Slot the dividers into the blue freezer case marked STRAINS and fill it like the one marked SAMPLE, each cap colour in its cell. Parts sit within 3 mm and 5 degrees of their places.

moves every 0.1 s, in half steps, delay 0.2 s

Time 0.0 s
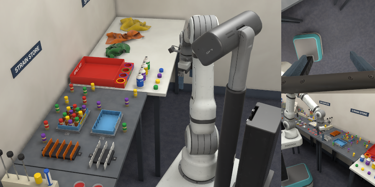C535 R548724597500600499552501585110e549619518

hold
B500500497
B500500490
B500500479
B500500465
R503500500 B500500452
B500500439
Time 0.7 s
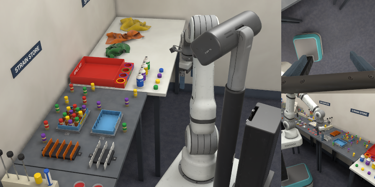C535 R550724597500600499553501585110e550619518

B500500427
B501499416
R501500501 B501499406
B501499398
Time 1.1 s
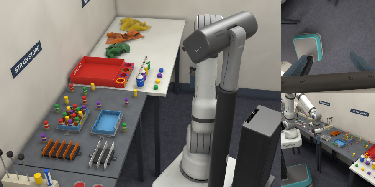C535 R565724598500600499564501577110e554619519

R501500499 B501499390
R501500499500502500500 B501498385
B500499381
B499499377
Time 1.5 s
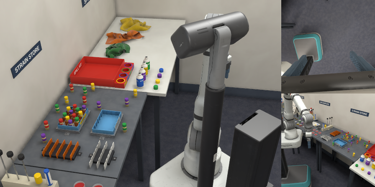C535 R589724595499600500578501562110e562619520

B501496381
B501497386
B498500391
B499496398
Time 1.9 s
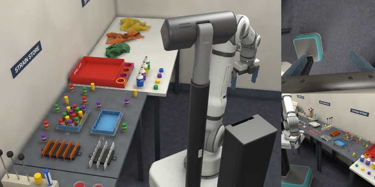C535 R617725586499600499592501540110e571619519

B500494409
B499497419
B499497427
B500495440
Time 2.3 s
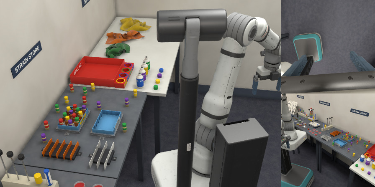C535 R638725571499600499598501519110e579619516

R505506509 B498496451
R496498498500498500500 B498497462
B498495474
R503504506 B499495484
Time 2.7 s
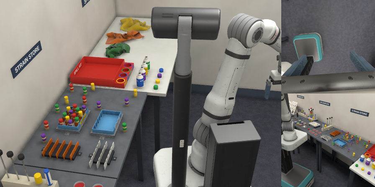C535 R648724561499600500600501507110e584619514

R500502503 B504496490
B511495494
B517496499
R500502503 B523497505
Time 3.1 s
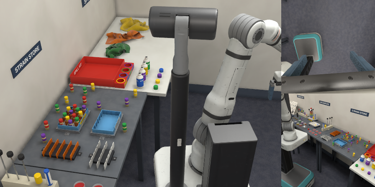C535 R651724559499600500600501504110e585619514

B529497509
B535498511
B540498511
B544498511
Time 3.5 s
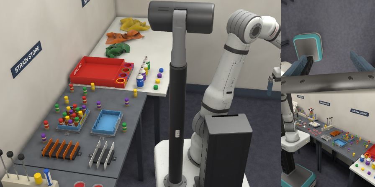C535 R652724566499600500600501502110e585619523

B548499511
B551499511
B553500511
B555500511
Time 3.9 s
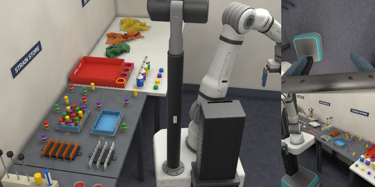C535 R651724588499600500600501502110e585619542

B557501511
B557501510
B556501510
B554502510
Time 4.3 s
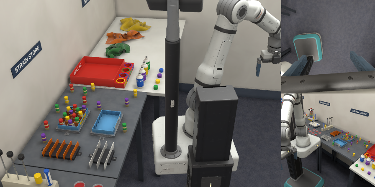C535 R651724611499600500600501502110e585619565

B552502510
B550503510
B546503509
B541503507
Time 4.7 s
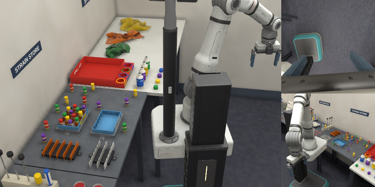C535 R650724631499600500600501502110e584619587

B537503505
B532504503
B526504501
B520504498
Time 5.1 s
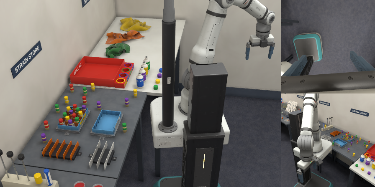C535 R649724651499600500600501503110e583619606

R500498497 B514504496
hold
B502504499
B500504508
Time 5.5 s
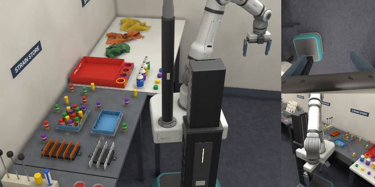C535 R648724661499600500600501504110e583619615

B500504522
R499500501 B500504541
B500504560
R497500503 B500504576
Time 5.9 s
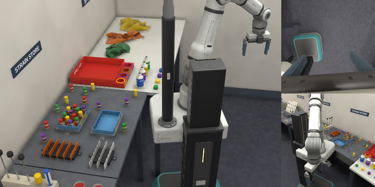C535 R647724662499600500600501505110e583619615

B500504589
B500505600
R499500501 B500505609
B501505614
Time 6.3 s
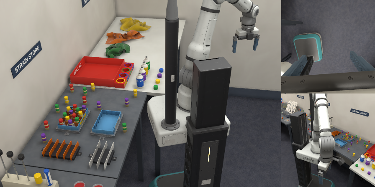C535 R636724673499600500598501518110e578619618

R500500500500498500500 B501506617
B501505614
B500504608
B502507597
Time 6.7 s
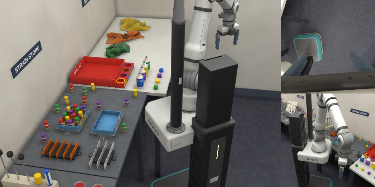C535 R611724689500600499590501543110e570619622

B502506582
B500504568
B501507552
R497500500500502500500 B500507536
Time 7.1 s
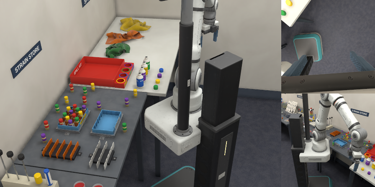C535 R589724698500600499580501561110e562619623

hold
hold
R500500500
hold
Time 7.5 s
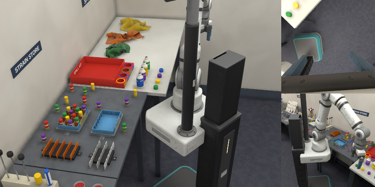C535 R582724700499600499576501565110e559619624

hold
hold
hold
hold
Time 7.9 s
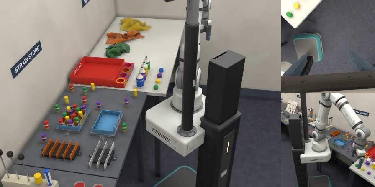C535 R581724700499600499576501565110e558619624

hold
hold
R486502502500498500460 B500500500
R466506504500494500460
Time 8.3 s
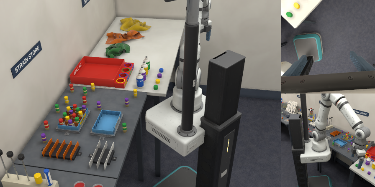C535 R581724700499600499576501565110e558619624

R435510506500488500460
R408514507500482500460
R375520501500476500460
R353524495500472500460
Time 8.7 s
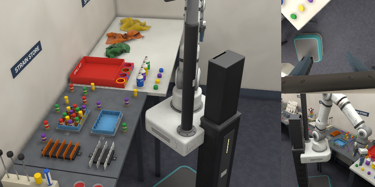C535 R571726701500600499571501570086e556619624

R345526483501470501460
R347526470501468501460
R350526459500468503465
R355524449500468503500
